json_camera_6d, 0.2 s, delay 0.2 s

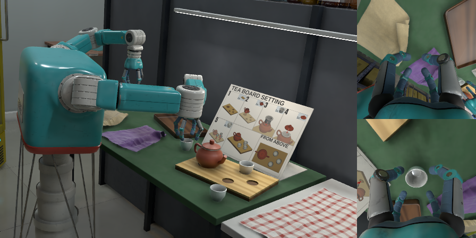R 36 65 1685, -9 95 30, -88 -22 43, 69, tips 0 -41 124, 41 0 123, 0 41 123, -41 0 123. L -209 -155 1907, -9 95 30, 76 -13 64, 34, tips 0 24 123, 24 0 123, 0 -24 123, -24 0 123. Base. Camera 628, 9 -95 -30
{"right": {"position": [0.036, 0.065, 1.685], "rotation": [-0.472, 0.228, -0.852, -0.877, -0.220, 0.427], "gripper": 0.069, "thumb": [0.000, -0.041, 0.124], "index": [0.041, 0.000, 0.123], "middle": [0.000, 0.041, 0.123], "ring": [-0.041, 0.000, 0.123]}, "left": {"position": [-0.209, -0.155, 1.907], "rotation": [-0.645, -0.283, 0.710, 0.759, -0.125, 0.639], "gripper": 0.034, "thumb": [0.000, 0.024, 0.123], "index": [0.024, 0.000, 0.123], "middle": [0.000, -0.024, 0.123], "ring": [-0.024, 0.000, 0.123]}, "base": [0.000, 0.000, 0.000]}

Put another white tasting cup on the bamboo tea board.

{"right": {"position": [0.034, 0.091, 1.694], "rotation": [-0.472, 0.230, -0.851, -0.877, -0.219, 0.428], "gripper": 0.053, "thumb": [0.000, -0.032, 0.124], "index": [0.034, 0.000, 0.123], "middle": [0.000, 0.034, 0.123], "ring": [-0.033, 0.000, 0.123]}, "left": {"position": [-0.209, -0.155, 1.907], "rotation": [-0.645, -0.283, 0.710, 0.759, -0.125, 0.639], "gripper": 0.034, "thumb": [0.000, 0.023, 0.123], "index": [0.024, 0.000, 0.123], "middle": [0.000, -0.024, 0.123], "ring": [-0.024, 0.000, 0.123]}, "base": [0.000, 0.000, 0.000]}
